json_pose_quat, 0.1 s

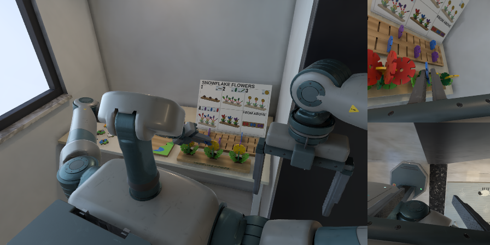R 185 -277 421, 0 0 -100, 0 -100 0, 128. L 652 101 140, 66 -49 -57, 10 -69 71, 12. Base. Camera -216 -247 845, 74 40 -54, 44 -89 -5
{"right": {"position": [0.185, -0.277, 0.421], "rotation": [0.000, -1.000, 0.000, 0.001], "gripper": 0.128}, "left": {"position": [0.652, 0.101, 0.140], "rotation": [0.347, 0.868, 0.182, 0.306], "gripper": 0.012}, "base": [0.000, 0.000, 0.000]}

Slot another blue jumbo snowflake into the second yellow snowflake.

{"left": {"position": [0.651, 0.103, 0.142], "rotation": [0.347, 0.868, 0.182, 0.305]}}
